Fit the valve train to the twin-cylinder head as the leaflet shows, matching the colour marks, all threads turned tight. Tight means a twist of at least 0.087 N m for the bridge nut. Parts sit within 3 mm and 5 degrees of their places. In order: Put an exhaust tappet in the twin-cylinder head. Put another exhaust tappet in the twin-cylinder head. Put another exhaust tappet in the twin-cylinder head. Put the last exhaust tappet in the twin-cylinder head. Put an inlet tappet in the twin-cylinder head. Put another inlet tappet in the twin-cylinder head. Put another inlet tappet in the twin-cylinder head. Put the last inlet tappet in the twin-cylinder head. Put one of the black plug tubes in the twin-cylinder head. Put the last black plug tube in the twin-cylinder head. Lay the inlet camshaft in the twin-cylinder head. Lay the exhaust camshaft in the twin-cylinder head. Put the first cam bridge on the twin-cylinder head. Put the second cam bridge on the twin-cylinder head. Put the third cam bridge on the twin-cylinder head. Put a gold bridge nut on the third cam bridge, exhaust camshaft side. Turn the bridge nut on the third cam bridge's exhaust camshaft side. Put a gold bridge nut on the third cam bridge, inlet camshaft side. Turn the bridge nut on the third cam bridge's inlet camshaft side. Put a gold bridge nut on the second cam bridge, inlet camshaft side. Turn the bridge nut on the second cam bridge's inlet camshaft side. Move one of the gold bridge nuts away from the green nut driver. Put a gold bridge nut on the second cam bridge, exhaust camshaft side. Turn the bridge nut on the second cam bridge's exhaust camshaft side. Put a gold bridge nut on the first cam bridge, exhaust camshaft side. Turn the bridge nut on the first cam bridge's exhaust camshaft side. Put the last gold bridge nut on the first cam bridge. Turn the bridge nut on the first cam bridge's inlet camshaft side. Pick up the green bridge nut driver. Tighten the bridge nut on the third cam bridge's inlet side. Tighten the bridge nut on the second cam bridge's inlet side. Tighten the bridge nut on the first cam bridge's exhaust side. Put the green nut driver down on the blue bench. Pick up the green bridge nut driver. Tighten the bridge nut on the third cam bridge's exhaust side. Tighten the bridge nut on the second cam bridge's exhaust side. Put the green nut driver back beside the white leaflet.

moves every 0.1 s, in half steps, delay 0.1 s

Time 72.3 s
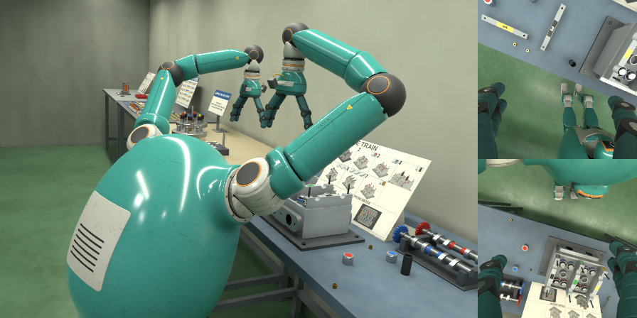C514 R534542518500600500431500572126t500425646i512574647m488574647e576513462 L511554617500600500570500429126t500575645i512426647m488426647e440517609

hold
R498492499e507504511 L498492499e500506507
R498476496501500498500e516502528 L498474496501500498500e504508516
R496460495502500497500e514492531 L498454496502500497500e505496515
R496448495e508482530 L495442497e509484508
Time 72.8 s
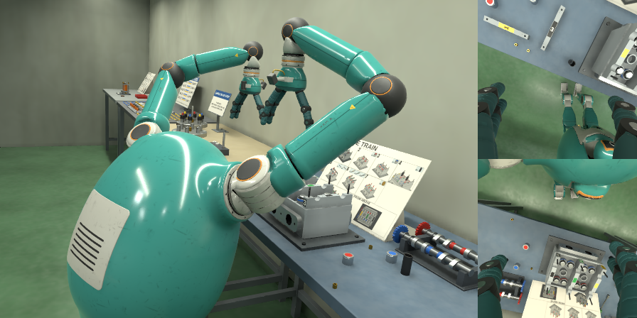C514 R534538517501600501431500572126t500425646i512574647m488574647e577513465 L511549616501600501570500429126t500575645i512426647m488426647e441518611

R496442495501500498500e496470519 L496438495503500499500e513480501
R497448498e486458496 L499446497e511472493
R498458499e483458485 L500458500e508472486
R503466502e482464483 L501470503499500502500e509476485
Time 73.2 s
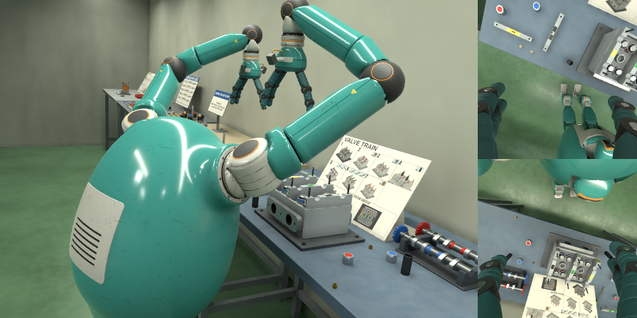C514 R533526516502600502431500572126t500425646i512574647m488574647e576506468 L510536615502600502570500429126t500575645i512426647m488426647e442513611

R508478507499500502500e482472483 L506484506496500502500e512484484
R510500511495500504500e491488488 L509508508495500504500e514498488
R509506508 L508512507
L504510505
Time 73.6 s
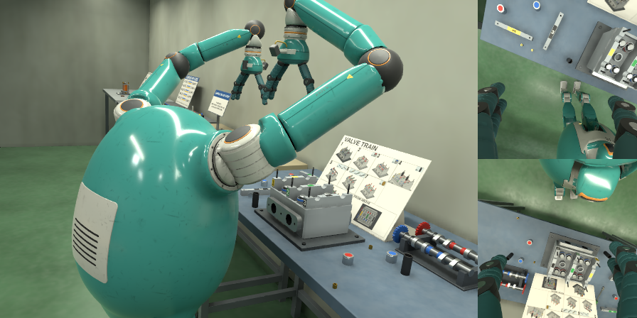C514 R534522517500600500431500572126t500425646i512574647m488574647e573500464 L511534616500600500570500429126t500575645i512426647m488426647e445510607

hold
R497494498
Rt500502500i500498500m500498500
R507506497500502500500t500511500i500489500m500489500e501498487 L491496499
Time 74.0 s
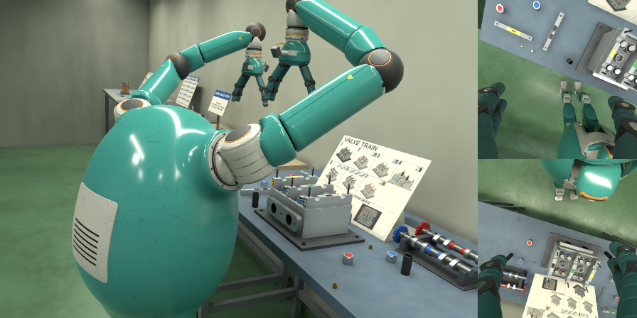C514 R534523518500600499431500572126t500425646i512574647m488574647e573500464 L511535617500600500570500429126t500575645i512426647m488426647e445510608

R521518496500504500500t500512500i500488500m500488500e503498472 L485498502e481492500
R534536494500508500500t500511500i500489500m500489500e506504455 L475500504e468486499
R540554491501510498500t500508499i500490499m500490499e512512449 L465496505e457482498
R544566489500512500500t500506500i500489500m500489500e519526456 L456500507e453486500
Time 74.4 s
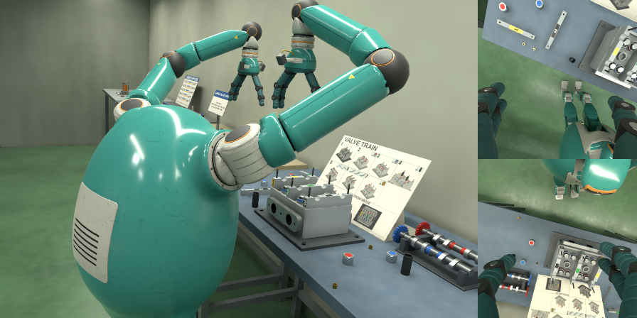C514 R540529517500600499434500575106t500438646i512561647m488561647e574500459 L507535617500600500570500429126t500575645i512426647m488426647e441509608

R545566492502512501500t500505500i500489500m500489500e522534462 L451500508e449488500
R544566493500512500500t500506500i500488500m500488500e519534465 L450498510e445486498
R545568492501512498500t500507500i500489500m500489500 L448498509e445488495
R543570491501514498500t500508500i500489500m500489500 L449498507e452490495
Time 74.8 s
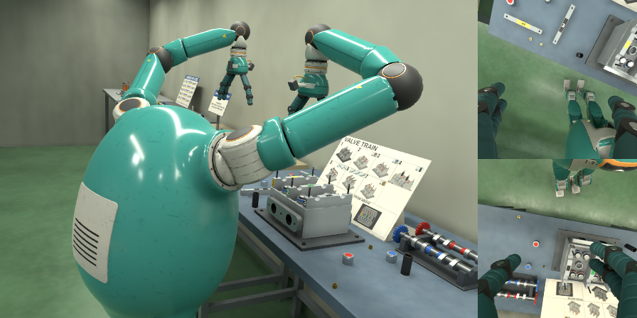C514 R550544515500600499441500581085t500445646i512547647m488547647e578507450 L496535619500600500570500429126t500575645i512426647m488426647e430506607

R543568491500514500500t500508500i500488500m500488500 L451498508e454496496
R542566492500512500500t500509500i500488500m500488500 L451498508
R542570492500512500500t500509500i500488500m500488500 L450502510
R542570492501514498500t500509500i500495500m500495500 L450500510
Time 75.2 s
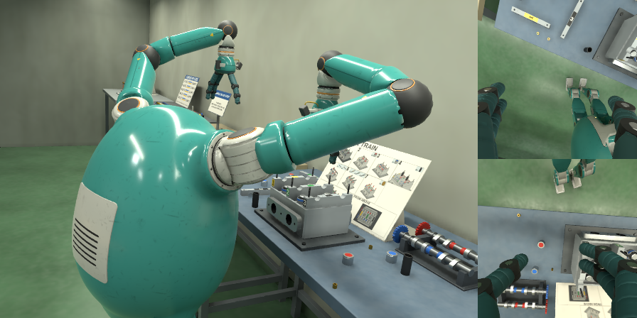C514 R559560513500600500449500586062t500455646i512534647m488534647e581514443 L485535621501600500570500429126t500575645i512426647m488426647e419505607

R542568492501514498500t500511500i500495500m500495500 L450500510
R542568492500512500500t500512500 L448498509
R542568492500512500500t500502499 L448498509
R542570492501514498500t500510498i500490498m500490498 L451500508
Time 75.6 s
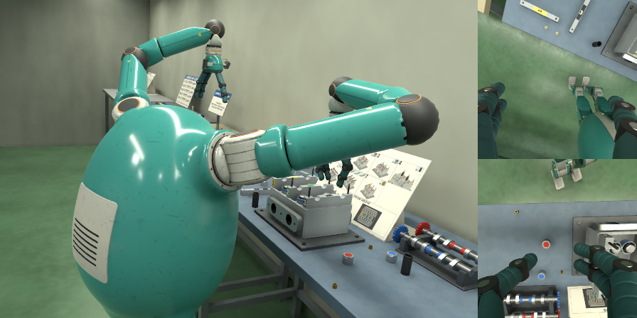C514 R568575511500600500458500591044t500467646i512528647m488528647e583521438 L474535623501600500570500429126t500575645i512426647m488426647e410508607

R540570491501514498500t500502500i500499500m500499500 L453500509
R540570491501512498500t500512498i500493498m500493498 L450500510
R539570493501512498500t500501501i500504501m500504501 L448500509
R539570493500512500500 L451500508e461504484
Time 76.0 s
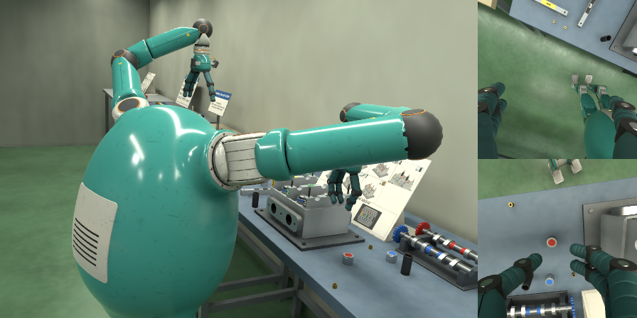C514 R577591510500600500467500594032t500474645i512523646m488523646e585527435 L463535625501600500570500429126t500575645i512426647m488426647e401511605

R539572493500512500500 L451500508e460500481
R534566494501508498500i500502500m500502500 L454500507e468498483
R525558496501506498500 L458500508e467498481
R515546498 L468500507e478498487
